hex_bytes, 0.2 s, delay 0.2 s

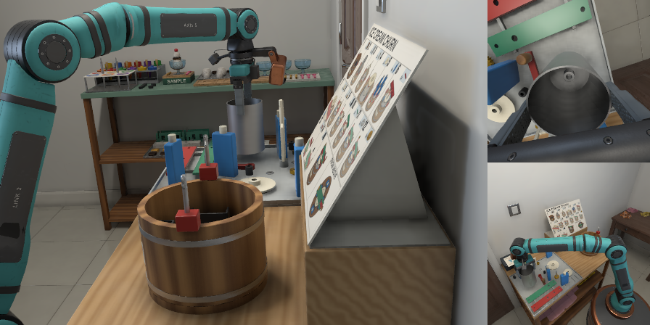R -20 324 1455, 0 100 -1, 20 1 98, 100. Camera 1284, -2 32 95, 100 7 0

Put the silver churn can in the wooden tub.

7D664D5DD800800800260
